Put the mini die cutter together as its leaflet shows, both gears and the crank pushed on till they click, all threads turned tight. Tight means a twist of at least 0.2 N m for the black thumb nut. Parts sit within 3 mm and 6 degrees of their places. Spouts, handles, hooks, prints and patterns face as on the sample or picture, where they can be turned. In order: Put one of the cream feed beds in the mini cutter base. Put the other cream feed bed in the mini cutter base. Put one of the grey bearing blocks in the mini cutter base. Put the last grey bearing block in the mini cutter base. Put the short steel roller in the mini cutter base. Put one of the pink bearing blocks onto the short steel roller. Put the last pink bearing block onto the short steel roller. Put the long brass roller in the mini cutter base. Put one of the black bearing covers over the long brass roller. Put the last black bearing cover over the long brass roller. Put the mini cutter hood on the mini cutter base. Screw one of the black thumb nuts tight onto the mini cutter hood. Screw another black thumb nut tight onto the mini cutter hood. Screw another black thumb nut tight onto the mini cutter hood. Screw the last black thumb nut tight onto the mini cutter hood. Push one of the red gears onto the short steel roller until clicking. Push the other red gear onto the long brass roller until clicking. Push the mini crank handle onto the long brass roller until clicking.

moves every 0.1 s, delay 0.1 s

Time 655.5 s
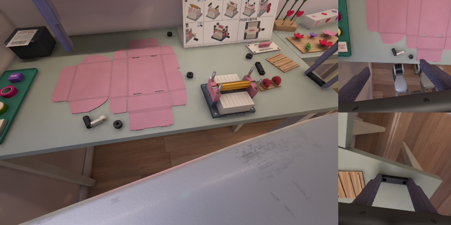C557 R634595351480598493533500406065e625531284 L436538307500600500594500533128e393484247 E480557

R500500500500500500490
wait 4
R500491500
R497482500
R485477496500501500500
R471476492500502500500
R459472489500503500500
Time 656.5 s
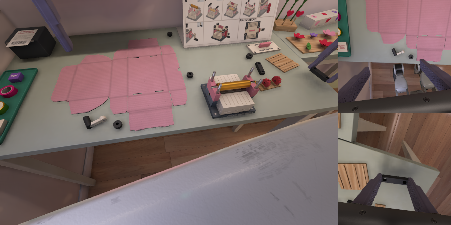C557 R630588350481598494532500405065e626531283 L436538307500600500594500533128e393484247 E481557

R450469487500503500500
R446468485499503501500
R444469484499504501500
R443470485499504501500
R443472485499504502500
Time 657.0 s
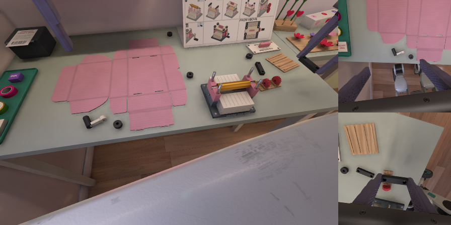C557 R602571343482598496525501403065e628533277 L436538307500600500594500533128e393484247 E481557

R441477484499504502500
R439483484499504501500
R438490484499504501500
R442497484499504502500
R457509488
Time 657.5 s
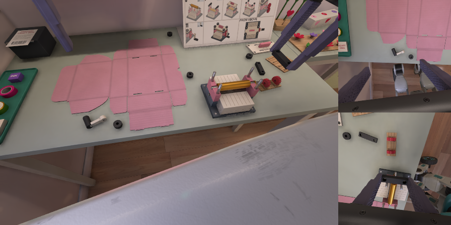C557 R570561335481598497518501402065e626529283 L436538307500600500594500533128e393484247 E480557

R474518493499501501500e498496503
R487517497499501501500
R495510499
R500506500
hold
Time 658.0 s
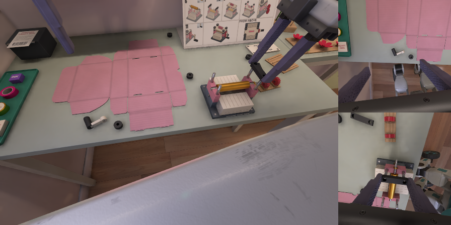C557 R560569332480598497515500401065e625528285 L436539307500600500594500533128e393485247 E481557

R500500500
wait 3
R500502501500500501500
R500505501499500501500
R500507500498500501500
R500507501498500501500
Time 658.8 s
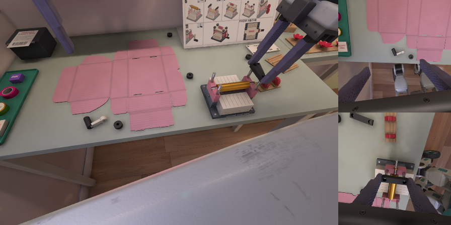C557 R560570332479598496516500401065e625529285 L436539307500600500594500533128e393485247 E481557

R501507501498501502500
R501508501
R500508501
hold
R500502501
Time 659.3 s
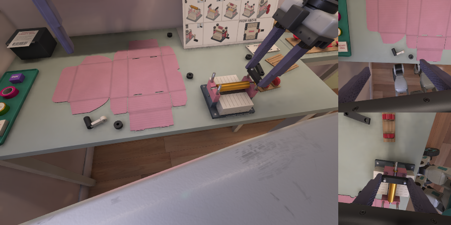C557 R560574332476597494515497401065e626530284 L436539307500600500594500533128e393485247 E480557

hold
R500501501500500500500
hold
R500505500502500499500
R500509500504500498500
R500509500
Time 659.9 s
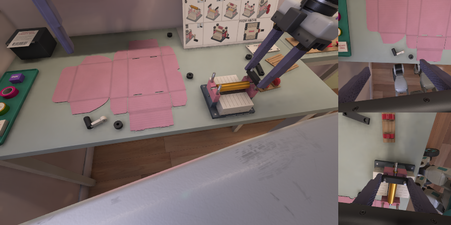C557 R560576332477597494515498401065e626530284 L436539307500600500594500533128e393485247 E481557

R500507500
R500504500
R500501500500500499500
hold
hold
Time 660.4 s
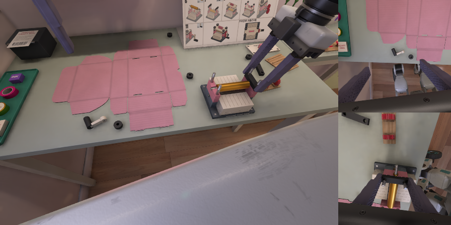C557 R560579332479598496515500401065e626530283 L436539307500600500594500533128e393485247 E480557

R500500500500500500510
R500500500500500500509
hold
hold
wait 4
R500490500
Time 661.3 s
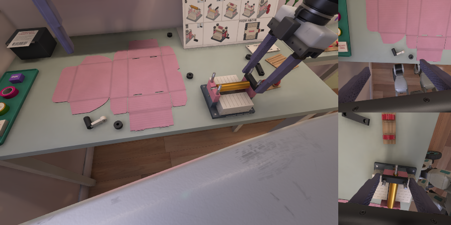C557 R560579332479598496515500401074e626530283 L436539307500600500594500533128e393485247 E480557

R500480500500500500508
R501475502
R504474506500501500500
R514482517500503500500
R524494529500505500500
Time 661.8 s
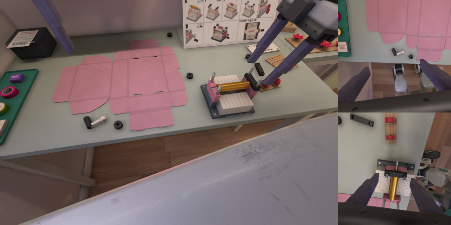C557 R561569333479598497514500401082e625528285 L436539307500600500594500533128e393485247 E481557

R530512537500505500500
R531526539500506499500
R531534539500506499500
R531536539501506499500
R528534535501505499500
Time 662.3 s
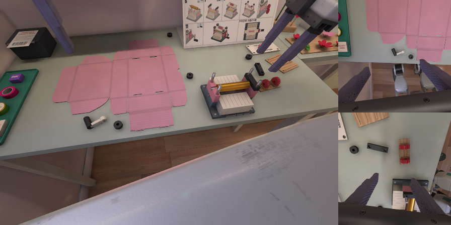C557 R576576352479598498504499400082e623528288 L436539307500600500594500533128e393485247 E480557

R523531530501504500500
R517524522502503500500e495498507
R511516514502502499500
R505507507
hold
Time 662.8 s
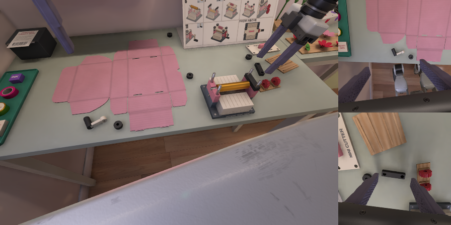C557 R587590366479598500498500400082e620528293 L436539307500600500594500533128e392485247 E480557

hold
R500500500500501500500
hold
R500501500
R499506500
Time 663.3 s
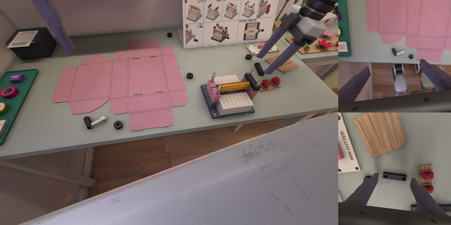C557 R588591367479598501496500400082e620528293 L436539307500600500594500533128e392485247 E481557

R498511500
R498513500
R499511500
R500506500
R500502500
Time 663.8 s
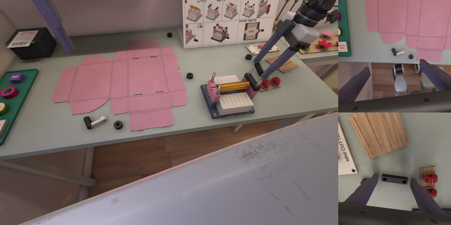C557 R587596367479598501497500400082e620529294 L436539307500600500594500533128e393485247 E480557

hold
R500500500500500500460
R500500500500500500460
R500500500500500500460
R500500500500500500460
R500500500500500500490
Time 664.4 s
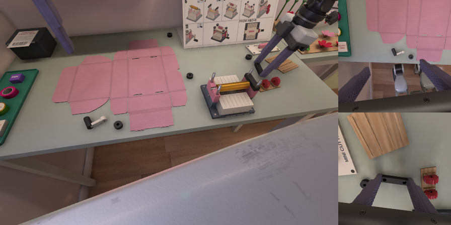C557 R587596367479598501497500400065e620529294 L436539307500600500594500533128e393485247 E480557

R500500500500500500490
R500500500500500500490
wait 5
R500492500
R498484499
R492478494499499500500
R484474488498498500500
R475467480497497500500
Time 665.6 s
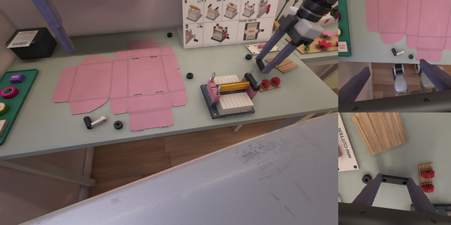C557 R586590366479598500497500400065e620528293 L436539307500600500594500533128e392485247 E481557

R468460475496497501500
R464458471496496501500
R460461468496495501500
R455471465497495501500e495489505
R450483464499495501500e496491504
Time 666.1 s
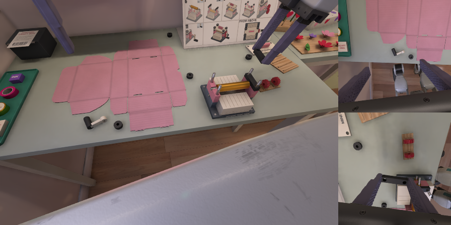C557 R568570352479598494504495400065e619525294 L436539307500600500594500533128e393485247 E480557

R447493464501495501500e494491506
R446499465502495501500
R450500468503496501500
R456501473503496501500
R468504481502497501500
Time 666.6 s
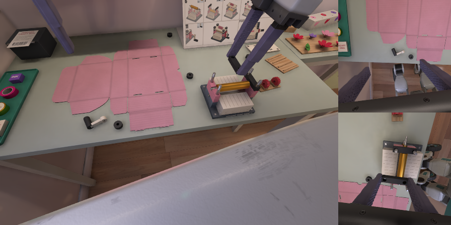C557 R541565333480598495512498401065e616519298 L436539307500600500594500533128e393485247 E480557

R481507489
R491509495
R497509499
hold
R500501500
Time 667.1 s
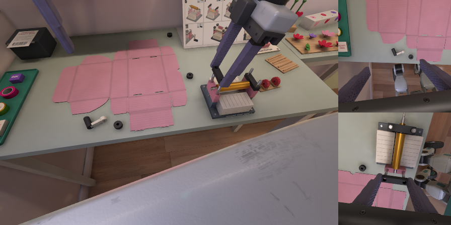C557 R531569327480598497515500401065e613518301 L436539307500600500594500533128e393484247 E480557

hold
hold
R501502500500499500500
R501503501
R501505501
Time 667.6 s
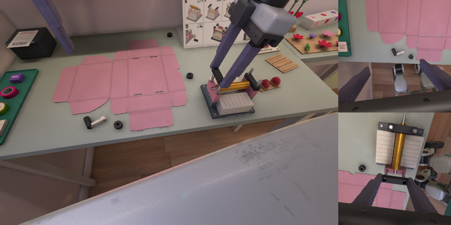C557 R531569327479598496516500401065e613519301 L436539307500600500594500533128e393485247 E481557

R501507500499500501500
R501508500498500502500
R501508501498500502500
R501508501
R501508501
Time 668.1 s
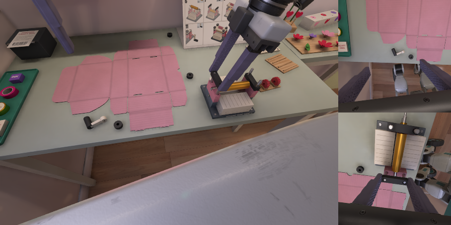C557 R531573328476597494516498401065e614521300 L436539307500600500594500533128e393485247 E480557

hold
R501502501
hold
hold
R501505500502500498500
R501509500503500497500
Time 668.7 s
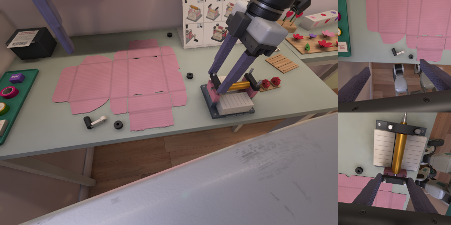C557 R531575328477597494516498401065e614521300 L436539307500600500594500533128e393485247 E481557

R500510500
R501508500
hold
R501501500
hold
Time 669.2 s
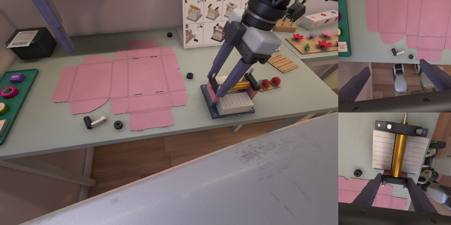C557 R531579327479598496515500401065e614522301 L436539307500600500594500533128e393485247 E481557

hold
R500500500501499500510
R500500500501499500509
hold
hold
R500500500
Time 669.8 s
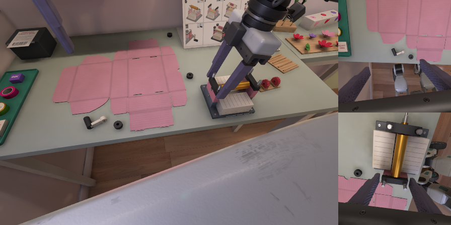C557 R531579327479598497516500401074e614522300 L436539307500600500594500533128e393485247 E480557

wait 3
R500490500
R500480500
R501477501
R504480503500498499492
R513485511502492499500
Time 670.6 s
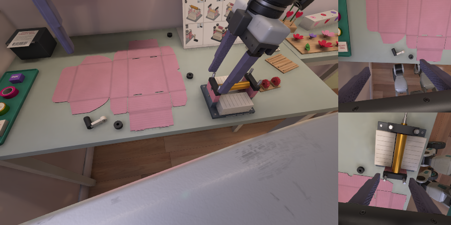C557 R531572328479598497516501401074e614520301 L436539307500600500594500533128e393485247 E481557

R523490521504486498500e504498495
R534492531505480497500e504499495
R541492539506475497500
R545495542507472496500
R546498543508470496500
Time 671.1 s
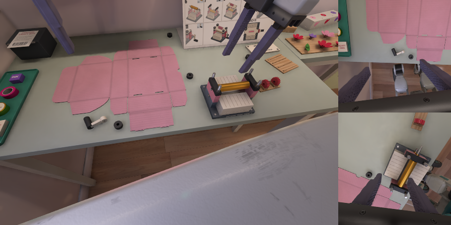C557 R546566341483598498545506411066e615520299 L436539307500600500594500533128e393485247 E481557

R546504544509470496500
R545510546510471496500
R543516546510472495500
R542519546510472495500e498502503
R541520546510472495500e496500505
